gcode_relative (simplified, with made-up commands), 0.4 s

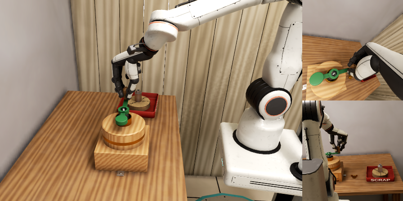R 556 30 226, 3 2 -100, 83 -56 1, 9, tips 22 49 176, 33 75 177, 8 83 177, -14 61 79, -31 60 72. Base. Camera 348 844 641, 12 -87 -47, -99 -16 4

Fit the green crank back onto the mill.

G91 G1 X2.2 Y-0.2 Z-7.2 A3.6 B0.4 C-0.1 S0.0
M100 (thumb) -0.8 0.1 0.9
